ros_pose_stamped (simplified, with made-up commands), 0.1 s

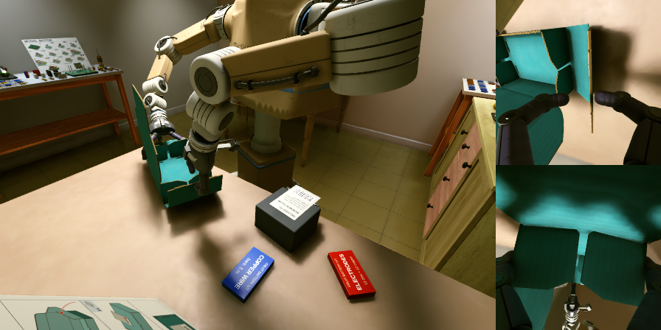R 366 -96 34, 6 83 -56, -99 -1 -12, 126, tips 0 -83 139, 0 84 139. L 364 204 116, 9 -45 -89, 4 90 -44, 30, tips 0 28 130, 0 -19 130. Base. Camera 485 679 465, -42 -72 -54, -87 50 2
right_pose: {position: {x: 0.3661, y: -0.0959, z: 0.0336}, orientation: {x: -0.645, y: 0.601, z: 0.295, w: 0.367}}
right_gripper: {position: 0.1261}
right_thumb: {thumb_x: 0.0000, thumb_y: -0.0825, thumb_z: 0.1393}
right_index: {index_x: 0.0000, index_y: 0.0843, index_z: 0.1386}
left_pose: {position: {x: 0.3639, y: 0.2041, z: 0.1156}, orientation: {x: 0.010, y: 0.972, z: -0.228, w: 0.048}}
left_gripper: {position: 0.0297}
left_thumb: {thumb_x: 0.0000, thumb_y: 0.0276, thumb_z: 0.1299}
left_index: {index_x: 0.0000, index_y: -0.0187, index_z: 0.1299}
base: {forward: 0.0000, left: 0.0000, turn_left: 0.000}

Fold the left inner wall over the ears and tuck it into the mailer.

right_pose: {position: {x: 0.3664, y: -0.0960, z: 0.0332}, orientation: {x: -0.645, y: 0.601, z: 0.294, w: 0.369}}
right_thumb: {thumb_x: 0.0000, thumb_y: -0.0537, thumb_z: 0.1484}
right_index: {index_x: 0.0000, index_y: 0.0325, index_z: 0.1484}
left_pose: {position: {x: 0.3634, y: 0.2394, z: 0.1102}, orientation: {x: 0.015, y: 0.949, z: -0.310, w: 0.048}}
left_gripper: {position: 0.0350}
left_thumb: {thumb_x: 0.0000, thumb_y: 0.0256, thumb_z: 0.1309}
left_index: {index_x: 0.0000, index_y: -0.0255, index_z: 0.1297}
base: {forward: 0.0001, left: 0.0001, turn_left: 0.000}
